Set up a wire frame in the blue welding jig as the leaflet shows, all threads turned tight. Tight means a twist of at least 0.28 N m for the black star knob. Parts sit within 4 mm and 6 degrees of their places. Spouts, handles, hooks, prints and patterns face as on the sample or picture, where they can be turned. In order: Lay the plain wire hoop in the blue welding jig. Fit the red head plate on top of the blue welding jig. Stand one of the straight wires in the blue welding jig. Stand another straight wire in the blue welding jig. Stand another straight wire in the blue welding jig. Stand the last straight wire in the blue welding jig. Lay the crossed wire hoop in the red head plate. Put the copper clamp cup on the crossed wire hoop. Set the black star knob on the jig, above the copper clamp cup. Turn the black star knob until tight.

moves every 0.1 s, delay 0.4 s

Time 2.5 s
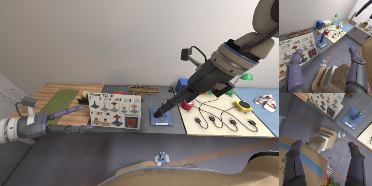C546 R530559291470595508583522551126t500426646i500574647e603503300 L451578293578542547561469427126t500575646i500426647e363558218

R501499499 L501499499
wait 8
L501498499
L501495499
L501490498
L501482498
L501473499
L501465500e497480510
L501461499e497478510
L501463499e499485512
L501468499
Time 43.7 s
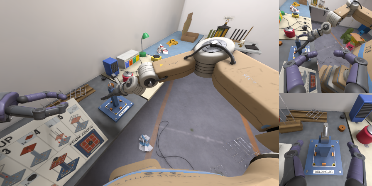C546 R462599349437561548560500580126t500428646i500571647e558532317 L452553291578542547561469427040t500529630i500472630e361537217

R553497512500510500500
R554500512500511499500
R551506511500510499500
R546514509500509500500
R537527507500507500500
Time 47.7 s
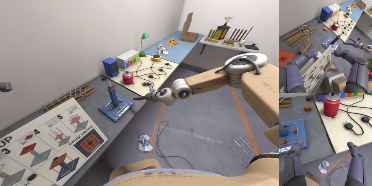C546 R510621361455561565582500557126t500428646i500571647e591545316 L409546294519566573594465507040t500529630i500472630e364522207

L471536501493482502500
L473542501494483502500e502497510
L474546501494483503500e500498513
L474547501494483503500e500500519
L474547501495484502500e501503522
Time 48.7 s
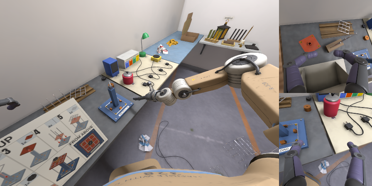C546 R510621361455561565582500557126t500428646i500571647e591545315 L376581296470581550569482570040t500529630i500472630e365518222

L474547502495485502500
L474547502495484502500e507525535
L478540502496486502500
L482535501497489502500
L488523500498493501500e505517516
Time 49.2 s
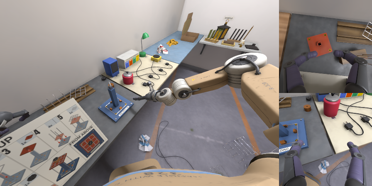C546 R510621360455561565582500557126t500428646i500571647e591545315 L362604297457584532548491587040t500529630i500472630e366522234

L494513500499496501500e503514509
L498504499500498500500e501508506
L500500499500499500500e501504503
hold
hold
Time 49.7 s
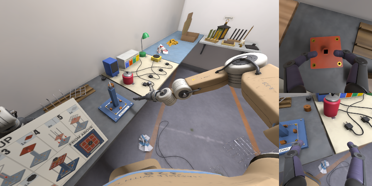C546 R510621360455561565582500557126t500428646i500571647e591545315 L351624297449585515528500596040t500529630i500472630e370533247

hold
L501499499
L501503499
L501507500
L501511500
L501515500e501514504
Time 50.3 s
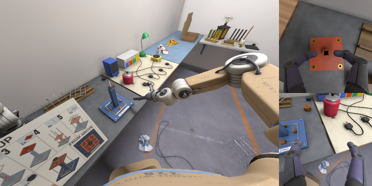C546 R510620360455561565582500557126t500428646i500571647e591545315 L350626298449585513526500597040t500529630i500472630e370535248

L500516500e501516503
L500515500
L501510500
L502507499
hold
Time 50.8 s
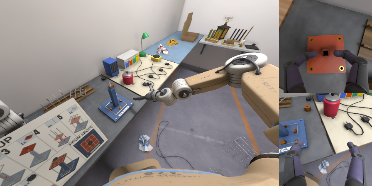C546 R510620360455561565582500557126t500428646i500571647e591545315 L350632298449585513526500597040t500529630i500472630e370538249

hold
L501498499
Lt500495500i500505501
hold
Lt500495500i500505500
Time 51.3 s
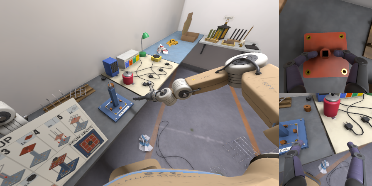C546 R510620360455561565582500557126t500428646i500571647e591545315 L350637298449585514526500597040t500529630i500472630e371542250

Li500505500
Lt500498500i500506500
Lt500498500
Lt500497500i500505500
Lt500497499i500500499
Lt500499498i500505497
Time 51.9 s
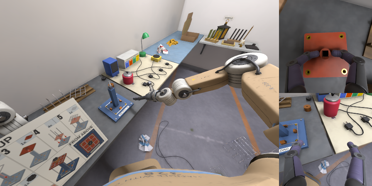C546 R510620360455561565582500557126t500428646i500571647e591545315 L350637298449585514526500597027t500523630i500479631e370542250

Lt500494496i500513493
Lt500489494i500521488
L501498499t500487493i500521488
Lt500486493i500521488
hold
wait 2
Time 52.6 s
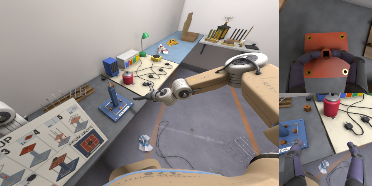C546 R510620360455561565582500557126t500428646i500571647e591545315 L350637298449585514526500597021t500521629i500483630e371542250

hold
L501497500
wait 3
L502492499
L502486499
L501475499
L501465499
L501455499
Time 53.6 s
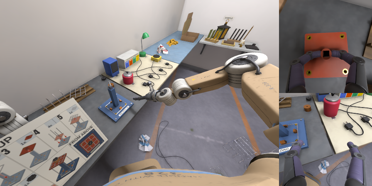C546 R510620360455561565582500557126t500428646i500571647e591545315 L350637298449585513526500597021t500520630i500483630e371542250

L502447499
L502443499e501471494
L502442500e505462496
L501442500e509457497
L501441500e511458496
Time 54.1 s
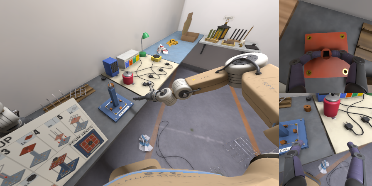C546 R510620360455561565582500557126t500428646i500571647e591545315 L350624298449585514526500597021t500520630i500483630e369536246

L501441499e513461495
L503442500500501500500e516461495
L509445502500504500500e518463495
L516451505500507500500e518468497
L524464509499511500500e515478500
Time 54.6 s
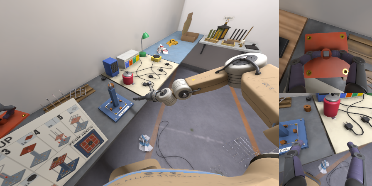C546 R510621360455561565582500557126t500428646i500571647e591545315 L350595298449585514526500597021t500520630i500483630e371517242

L531474513500515500500e512484502
L536487515500517500500
L538494515500518500500
L539497516500519500500
L539498516500520500500
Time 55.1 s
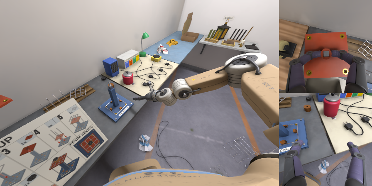C546 R510620360455561565582500557126t500428646i500571647e591545315 L357569302451585520538500592021t500520630i500483630e379499238

L539498516500519500500
L539498516500519499500
L538497516500519499500e508496508
L539497516500520500500e509496509
L539498516500519500500e508498510
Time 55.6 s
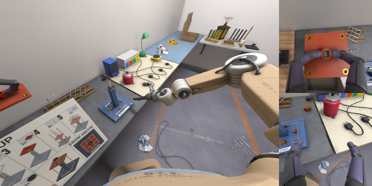C546 R510621360455561565582500557126t500428646i500571647e591545315 L375567310459585534565501576021t500520630i500483630e382497240

L539498516500519499500e507500511
L538498516500519499500e507500512
L538497516501520499500e508500512
L538497516501519500500
L538497516500519500500
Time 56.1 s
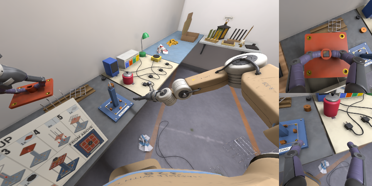C546 R510620360455561565582500557126t500428646i500571647e591545315 L396567319473585546587501550021t500520630i500483630e386495244

L539498517500520499500
L537498516500519499500
L537497516501519500500
L538497516501519500500
L537498516500519499500
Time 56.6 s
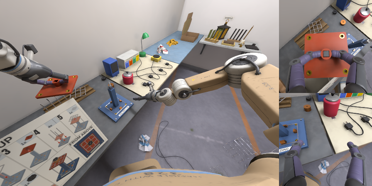C546 R510621360455561565582500557126t500428646i500571647e591545315 L416567329491585552599501516021t500521630i500483630e391495251

L536498517500519499500
L537497517501519500500
L537498516501519500500
L535502515500518500500
L533507515500517499500
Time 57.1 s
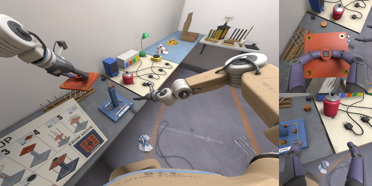C546 R510621360455561565582500557126t500428646i500571647e591545315 L439567339512585551598500478020t500521630i500483630e398497261

L528513512500515499500
L519517508501510500500
L511516503501506500500
L503511500
L500505498
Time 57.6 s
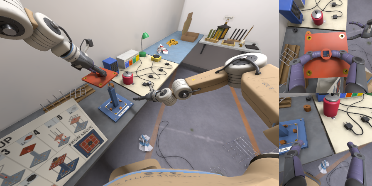C546 R510621360455561565582500557126t500428646i500571647e590545315 L456569347527585545586500449021t500520630i500483630e407501269

hold
hold
hold
hold
hold
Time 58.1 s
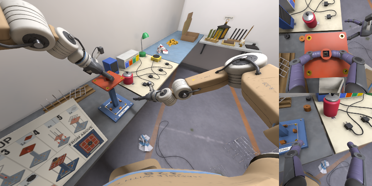C546 R510621360455561565582500557126t500428646i500571647e591545315 L462577350531585543580500441020t500520630i500483630e410505273

L498498498
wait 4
L499499498500501500500
L499500498
L499501499500501500500
L499502499e503501502
L499503499
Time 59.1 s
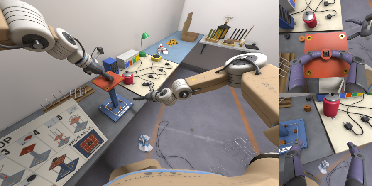C546 R510621360455561565582500557126t500428646i500571647e591545315 L462577350531585543580500441020t500520630i500483630e409505273

L499504498
L500504498
L500504498
L500503498
L499503498
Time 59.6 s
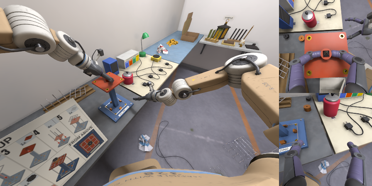C546 R510621360455561565582500557126t500428646i500571647e591545315 L462579350532585542580500440020t500520630i500483630e409506273

L499503498
L499504498
L500504498
L500504498
L499503498
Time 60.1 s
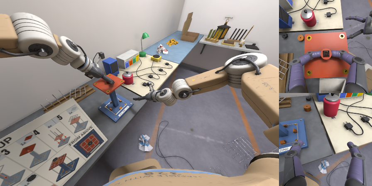C546 R510621360455561565582500557126t500428646i500571647e591545315 L462582350532585542580500440020t500520630i500483630e409508274

L499503498
L499503498
L500504499
L500504499
L500504498
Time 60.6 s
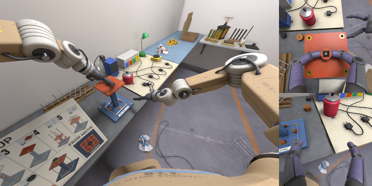C546 R510621360455561565582500557126t500428646i500571647e591545315 L462585350532585542580500440020t500520630i500483630e409509275

L499503498
L499503498
L500503498
L500504498
L500504498
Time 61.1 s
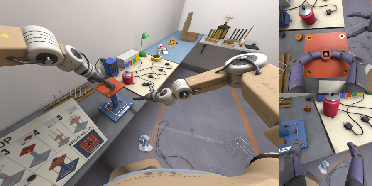C546 R510621360455561565582500557126t500428646i500571647e591545315 L462589350532585542580500440020t500520630i500483630e408511275

L499504498
L499503498
L499501498
L500502498
L499498499
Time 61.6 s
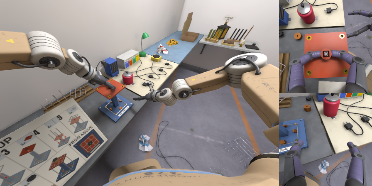C546 R510621360455561565582500557126t500428646i500571647e591545315 L462592350532585542580500440021t500520630i500483630e408513276

hold
hold
L500498498
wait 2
L500499498t500489495i500516492
Lt500496499i500506498
Lt500501500i500499500
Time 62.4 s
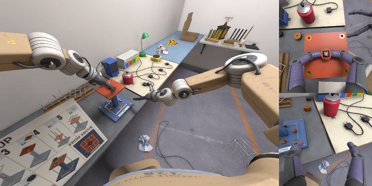C546 R510621360455561565582500557126t500428646i500571647e591545315 L462592350532585542580500440021t500520630i500483630e408513276

Lt500503500i500497500
Lt500505500i500496500
L500499499t500510500i500489499
Lt500507500
Lt500503500i500493500
Li500498500
hold
Lt500499500
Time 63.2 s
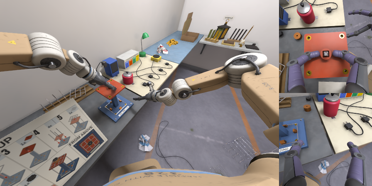C546 R510621360455561565582500557126t500428646i500571647e590545315 L462592350532585542580500440039t500530630i500474630e408513276

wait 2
L500494498
L499488498
L494481496501499500500
L487477493501496500500t500494500i500506500
L475479488502493499500t500488500i500512500
L465485483502490499500
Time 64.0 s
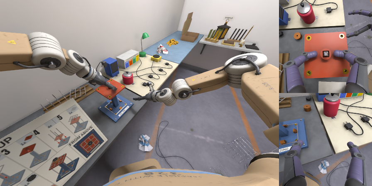C546 R510621360455561565582500557126t500428646i500571647e591545315 L462591350532585542580500440040t500529630i500472630e408513276

L454491479503486499500t500499500i500501500
L450496477504485499500t500501499i500505498
L447499476504484499500t500502500i500504500
L448500476503484499500t500498500i500504500
L449500477503484499500t500496501i500502501
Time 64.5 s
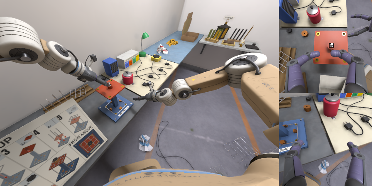C546 R510621360455561565582500557126t500428646i500571647e591545315 L450582345527583549586501450020t500518630i500481630e396507266

L450500477504485499500t500496499i500505498
L450499477504485500500t500492495i500513493
L449499477504484500500t500499499i500504499
L450501477504484499500t500495498i500508497e477522467
L452503478504485499500t500502503i500493504e479527468
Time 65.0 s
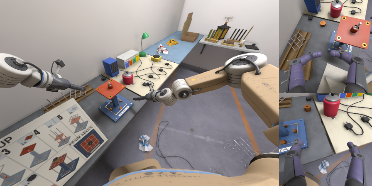C546 R510621360455561565582500557126t500428646i500571647e591545315 L424582335515579560597502474018t500519630i500484630e380509252

L457506481503486500500t500502502e485524474
L464509484502488500500e490519479
L477508489501492500500i500496502
L487506493501496500500
L496503497
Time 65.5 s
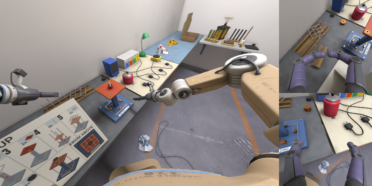C546 R510621361455561565582500557126t500428646i500571647e591545315 L395583322497573568600500505005t500513628i500491628e365522230

L500500498
hold
hold
hold
hold
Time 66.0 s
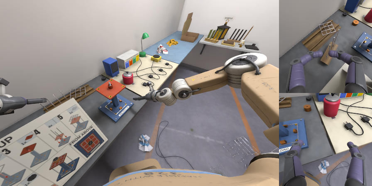C546 R510621361455561565582500557126t500428646i500571647e591545315 L385587319490572569599499514013t500516630i500485631e363526225

L502498500
L503498500
hold
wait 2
L501501499
L502505498
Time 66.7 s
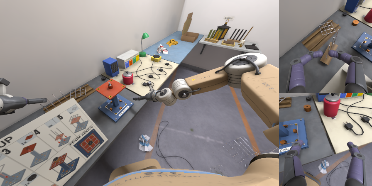C546 R510621361455561565582500557126t500428646i500571647e591545315 L385587319490572569599500514014t500516630i500485631e363526225

L503509498500499500500
L502511497
L502509498
L501506499e499507502
L501502499
hold
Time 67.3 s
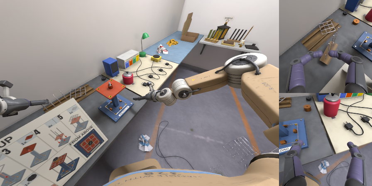C546 R510621361455561565582500557126t500428646i500571647e591545315 L386590319490572569599500515014t500516630i500485631e363526226

hold
Lt500494500i500505500
hold
Li500505500
Lt500496500i500505500
Li500505500
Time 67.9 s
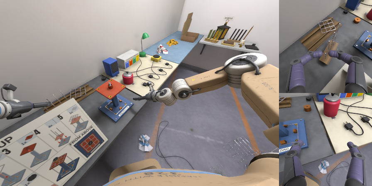C546 R510621361455561565582500557126t500428646i500571647e591545315 L386593318490572569599500515013t500516630i500485631e363529226

Lt500497500i500505500
Lt500500499i500503498
Lt500498498i500505496
Lt500497496i500508494
Li500507495
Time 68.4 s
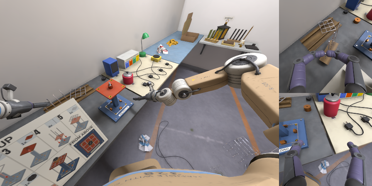C546 R510621361455561565582500557126t500428646i500571647e591545315 L386593318490572569599500515001t500509630i500491631e363529226

Lt500495497i500508496
Lt500495498
Li500507497
hold
L501494499
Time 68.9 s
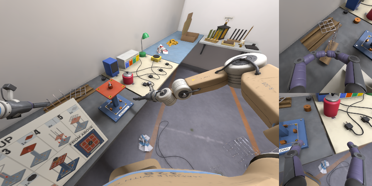C546 R510621361455561565582500557126t500428646i500571647e591545315 L386593318490572569599500515000t500509629i500493630e363529226

L501489499
L502483499
L503478499
L504472500
L506466502500501501500
L510461504
L513457506500501500500
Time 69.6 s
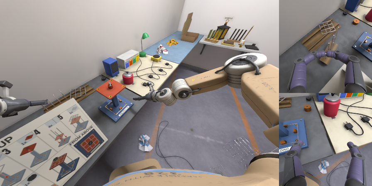C546 R510621361455561565582500557126t500428646i500571647e591545315 L386588318490572569599500515000t500508629i500493630e363528225

L517455509500501500500
L521454512500502501500e517467517
L526457515499503501500
L531459518499503500500
L535463521500504500500
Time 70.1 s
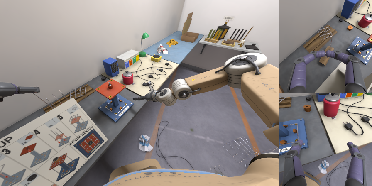C546 R510621361455561565582500557126t500428646i500571647e591545315 L390569320491572569599500513000t500508629i500493631e366519228

L537469523500504501500
L538475525500504500500
L540479527500504500500
L543484529500505500500
L544489530500505501500
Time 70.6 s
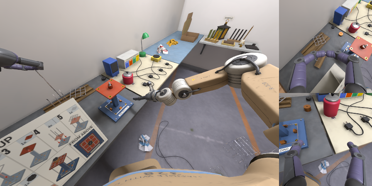C546 R510621360455561565582500557126t500428646i500571647e591545315 L407547331494573568600501507000t500508629i500493631e379500241

L544494532501504501500e539493531
L544497531501504500500e541496529
L543500530501505500500
L542502530501505500500
L537504526501504500500
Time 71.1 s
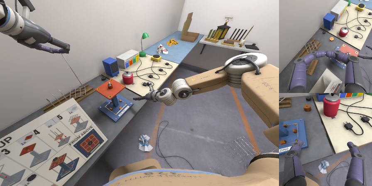C546 R510621360455561565582500557126t500428646i500571647e591545315 L428540346499574568600502500000t500508629i500493631e394494254

L532504522500503500500
L525504517500503500500
L521504514
L514504510501501500500
L510504506501501500500
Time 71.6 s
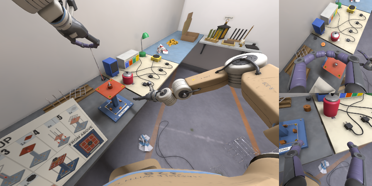C546 R510621360455561565582500557126t500428646i500571647e590545315 L449542361504574567600502492000t500508629i500493631e415494267

L504502502501501500500t500496498i500508495
hold
hold
hold
hold
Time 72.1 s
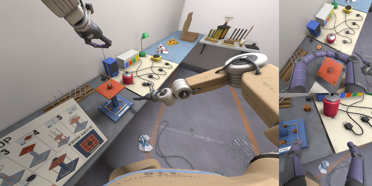C546 R510621360455561565582500557126t500428646i500571647e590545315 L459545368506574567599502489000t500508629i500493631e427498273

hold
L498499497
L497499497
L497499497
hold
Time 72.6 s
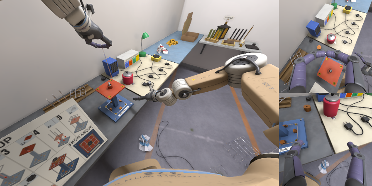C546 R510621360455561565582500557126t500428646i500571647e590545315 L459544368506574567599502489000t500508629i500493630e428498273

hold
hold
L499500498
L500502498500500501500
L500503497
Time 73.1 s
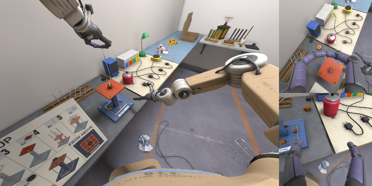C546 R510621360455561565582500557126t500428646i500571647e590545315 L458545368506574567599502489000t500508629i500493630e427498273

L500502497501500501500
L499501498
L499500498
hold
hold
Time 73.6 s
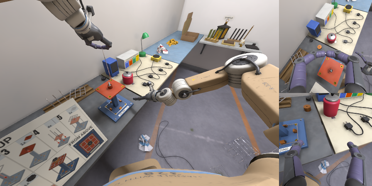C546 R510621360455561565582500557126t500428646i500571647e590545315 L458546367505574568599503489000t500508629i500493630e427498273

hold
L499499498500500501500
L499500498
L499503498
L499505498
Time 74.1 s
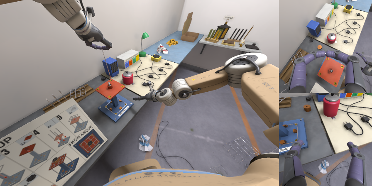C546 R510621360455561565582500557126t500428646i500571647e590545315 L458546368505573568599504489000t500508629i500493630e426498273

L499504498
L499503498
L499502498
hold
hold
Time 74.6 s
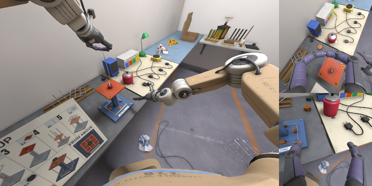C546 R510621360455561565582500557126t500428646i500571647e590545315 L458548368504573568599505489000t500508629i500493630e426499273

L499503498
L500509498
L499520498
L499530498
L499538498
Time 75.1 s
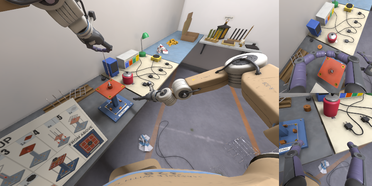C546 R510621360455561565582500557126t500428646i500571647e590545315 L458550368504573568599505489000t500508629i500493630e425500274

L500543498
L500545498
L500545497
L500540497
L499533498
